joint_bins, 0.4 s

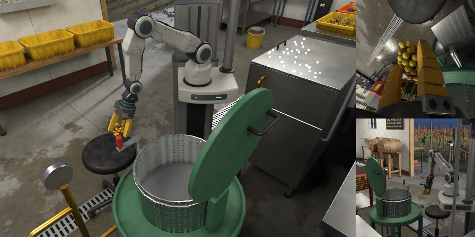R joints 58 54 119 -18 102, 301 -394 828, 22 -36 -91, -29 86 -41, 64. Torso joints 539. Camera 1229 -108 1598, -80 0 -60, 1 100 -1

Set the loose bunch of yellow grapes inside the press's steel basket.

95 89 151 145 129 154 128
